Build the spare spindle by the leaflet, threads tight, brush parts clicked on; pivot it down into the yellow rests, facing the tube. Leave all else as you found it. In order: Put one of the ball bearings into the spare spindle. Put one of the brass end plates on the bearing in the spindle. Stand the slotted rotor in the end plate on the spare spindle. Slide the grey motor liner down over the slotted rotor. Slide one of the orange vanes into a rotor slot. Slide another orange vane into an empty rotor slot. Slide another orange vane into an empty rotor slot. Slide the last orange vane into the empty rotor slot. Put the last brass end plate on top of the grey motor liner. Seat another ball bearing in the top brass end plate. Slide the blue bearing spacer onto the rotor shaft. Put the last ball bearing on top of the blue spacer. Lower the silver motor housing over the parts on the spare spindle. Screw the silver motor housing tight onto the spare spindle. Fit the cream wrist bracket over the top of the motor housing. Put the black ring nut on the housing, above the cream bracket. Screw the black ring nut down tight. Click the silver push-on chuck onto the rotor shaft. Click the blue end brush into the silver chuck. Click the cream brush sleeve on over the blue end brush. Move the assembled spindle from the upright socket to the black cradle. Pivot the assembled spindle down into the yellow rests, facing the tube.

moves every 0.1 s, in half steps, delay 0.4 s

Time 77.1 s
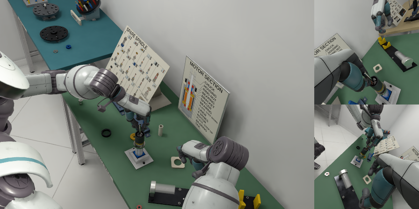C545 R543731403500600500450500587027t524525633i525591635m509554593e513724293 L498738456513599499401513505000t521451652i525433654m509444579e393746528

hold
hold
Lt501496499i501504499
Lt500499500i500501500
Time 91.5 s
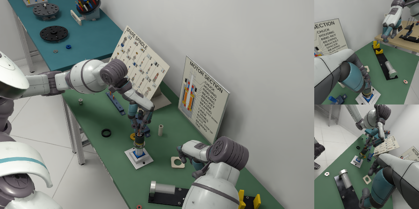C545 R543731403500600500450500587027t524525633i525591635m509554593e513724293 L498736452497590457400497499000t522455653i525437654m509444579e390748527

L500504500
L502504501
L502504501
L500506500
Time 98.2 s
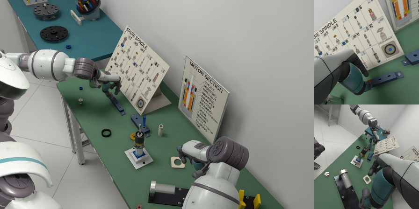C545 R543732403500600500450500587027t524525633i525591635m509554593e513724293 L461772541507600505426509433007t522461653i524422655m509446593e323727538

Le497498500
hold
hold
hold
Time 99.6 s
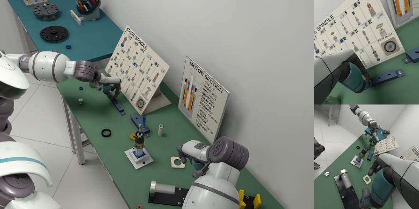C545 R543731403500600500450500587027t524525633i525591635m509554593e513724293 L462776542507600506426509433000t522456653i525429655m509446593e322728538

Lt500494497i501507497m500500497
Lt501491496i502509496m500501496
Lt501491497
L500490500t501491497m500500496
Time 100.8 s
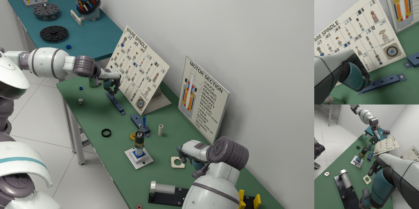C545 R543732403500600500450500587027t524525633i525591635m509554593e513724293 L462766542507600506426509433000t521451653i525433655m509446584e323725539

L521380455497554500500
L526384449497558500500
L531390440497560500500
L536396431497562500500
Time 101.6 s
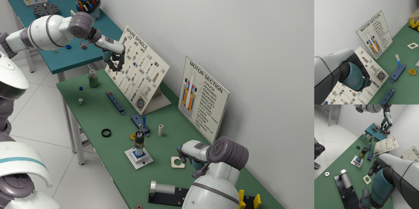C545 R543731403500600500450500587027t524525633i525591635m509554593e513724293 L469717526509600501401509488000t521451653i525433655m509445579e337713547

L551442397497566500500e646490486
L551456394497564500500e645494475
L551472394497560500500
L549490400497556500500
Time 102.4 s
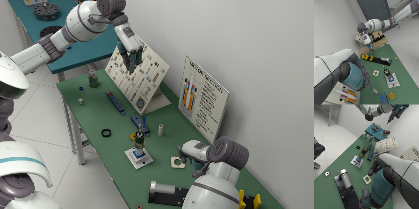C545 R543732403500600500450500587027t524525633i525591635m509554593e513724293 L489687484505600492437509577000t521451653i525433655m509445579e399712542

L530568436497540500500
L525582448500538500500
L520596457500538500500
L515602466498534499500
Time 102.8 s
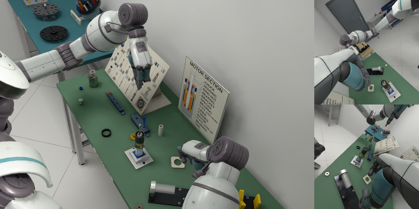C545 R543732403500600500450500587027t524525633i525591635m509554593e513724293 L496692468502600491463509593000t521451653i525433655m509445579e414714535

L509604476500524500500
L504592485500514500500e489540485
L501578493e481532495
L500558497
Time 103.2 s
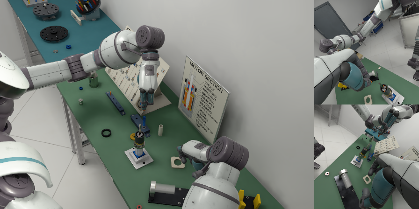C545 R543732403500600500450500587027t524525633i525591635m509554593e513724293 L502709456499600490492510599000t521451653i525433655m509445579e423723525

L500540500
L500524500
hold
hold
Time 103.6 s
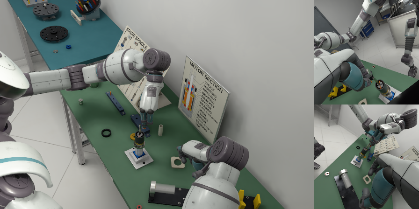C545 R543732403500600500450500587027t524525633i525591635m509554593e513724293 L503729452498599490505510599000t521451653i525433655m509445579e421733521

hold
L497500500501500498500
L494502501
L490506500500500497500
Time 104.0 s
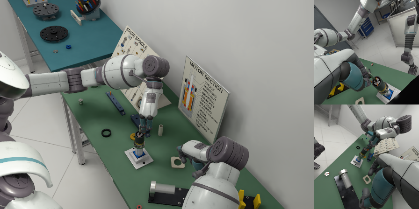C545 R543732403500600500450500587027t524525633i525591635m509554593e513724293 L503735452498599490504510599000t521451653i525433655m509445579e419736521

L490506500501498496500t502492497m500499499
L493506499
L496504502
L497506500498500499500
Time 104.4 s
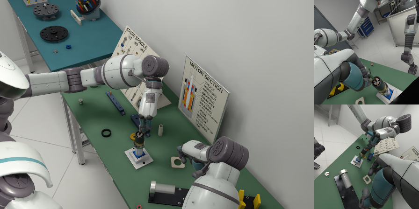C545 R543732403500600500450500587027t524525633i525591635m509554593e513724293 L502735452498600490504510599000t521451653i525433655m509445579e418736521

L500506500
L500506500
L500504500
L498504499
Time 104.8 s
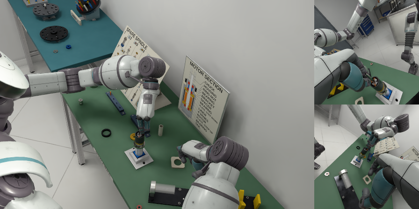C545 R543731403500600500450500587027t524525633i525591635m509554593e513724293 L501736452501600491504509600000t522452653i525434655m509444579e416738522

L500504500
L500506500
L500510500
L500510500
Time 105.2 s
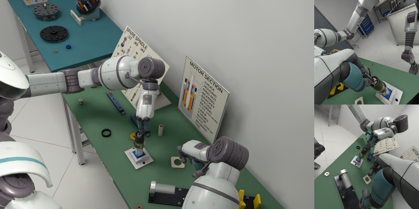C545 R543732403500600500450500587027t524525633i525591635m509554593e513724293 L501737452501600490504510599000t522452653i525434655m509444578e415738522

L500506500
hold
hold
hold
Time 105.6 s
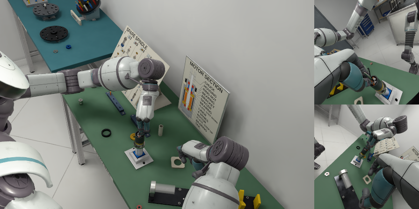C545 R543732403500600500450500587027t524525633i525591635m509554593e513724293 L501739452501600490504510599000t522452653i525434655m509444578e415739522

Lt501496499i500505499
Lt500499500i500501500
Lt500501500i500499500
hold
Lt500501499i500499499
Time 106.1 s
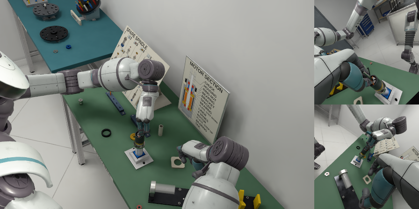C545 R543732403500600500450500587027t524525633i525591635m509554593e513724293 L501740452501600490504510599000t522452653i525434655m509444578e414739522

Lt500501500i500499500
Lt500505500i499494500m500500501
Lt500509501i499491500m500500502
Lt500507501m500502509
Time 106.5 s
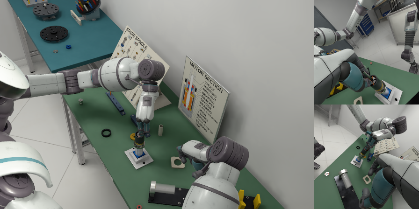C545 R543732403500600500450500587027t524525633i525591635m509554593e513724293 L501740452501600490504510599000t521453653i525432655m509444578e414739522

Lt500503500m500501506
Lm500501509
Lm500500506
L500498500m500500506
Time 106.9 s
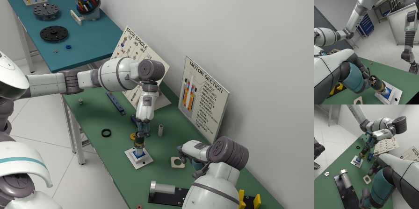C545 R543732403500600500450500587027t524525633i525591635m509554593e513724293 L501740452501600490504510599001t521458653i524427655m509444579e414739522

Lt500501500
hold
hold
L500488500
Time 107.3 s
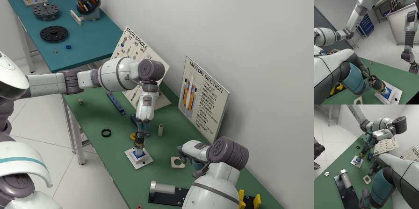C545 R543732403500600500450500587027t524525633i525591635m509554593e513724293 L501740452501600490504510599006t521460653i524423655m509446589e414739522

L500470500
L500446500m500500501
L500428500
L499422507500498500500
L492428519499492502500
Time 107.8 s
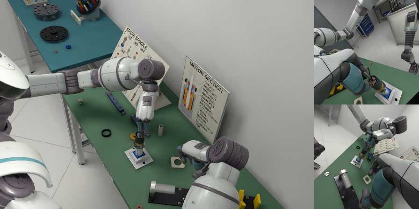C545 R543732403500600500450500587027t524525633i525591635m509554593e513724293 L501738452501600490504510599007t521461653i524423655m509446592e415739522

L481440542496482505500
L469452563493472505500
L457466586492460506500
L447478604488448508500e382498561
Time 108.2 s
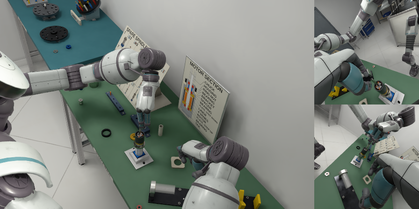C545 R543732403500600500450500587027t524525633i525591635m509554593e513724293 L501725453501600490503510599007t521461653i524423655m509446593e419732523

L444490615487438510500
L443500616487434510500
L443510609487434510500
L446518603487434510500
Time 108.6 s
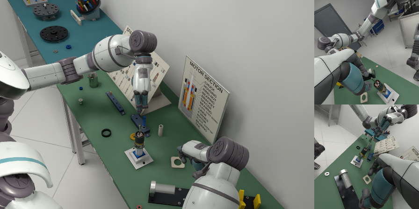C545 R543732403500600501450499587027t524525633i525591635m509554593e513724293 L493713468500599486478514597007t521461653i524423655m509446593e402729534

L448524600487432510500
L450530598487432510500
L449536596487432510500
L452542593487432510500
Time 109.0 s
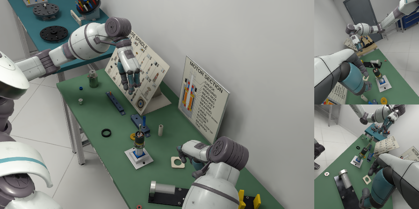C545 R543731403500600501450499587027t524525633i525591635m509554593e513725293 L483713489502597477439519577007t521461653i524423655m509446593e378729542

L453546588487434510500
L454554584488436508500
L456560581490438510500e384422487
L460566573490440510500
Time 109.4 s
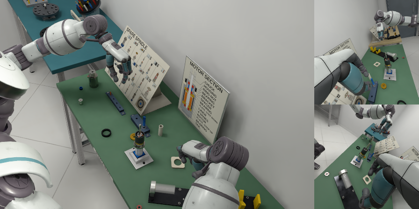C545 R543731403500600501450499587027t524525633i525591635m509554593e513725293 L472719510508595469408520535007t521461653i524423655m509446593e345726544

L462572567491442508500
L466584560491446508500
L470590555491448508500
L476598545492452506500
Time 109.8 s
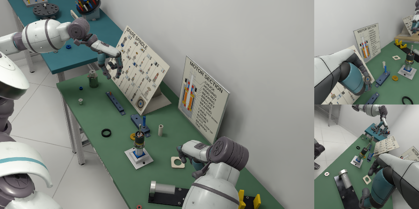C545 R543731403500600501450499587027t524525633i525591635m509554593e513724293 L462732530518592466403512481007t521461653i524423655m509446593e312708541

L479598535495460506500
L487590523496474505500
L491576514500488503500
L495558506502496501500
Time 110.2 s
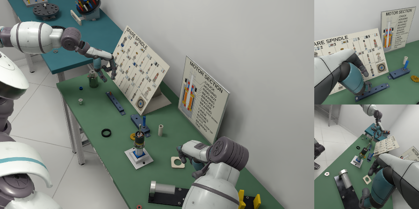C545 R543731402500600500450499587027t524525633i525591635m509554593e513724293 L455749543526591467417504444007t521461653i524422655m509446593e303698539

L499538502
L500520500
hold
L500500500
